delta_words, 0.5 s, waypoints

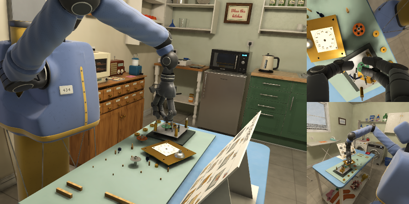R 73 365 1050, -1 100 0, -47 0 88, 18, tips 0 -21 158, 15 19 160, -15 20 160. Base. Camera 472, 2 26 96, 100 -8 0

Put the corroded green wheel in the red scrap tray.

R right 14 up 5 away 33 cw 3t500500500i500500499m500500499 B500500500
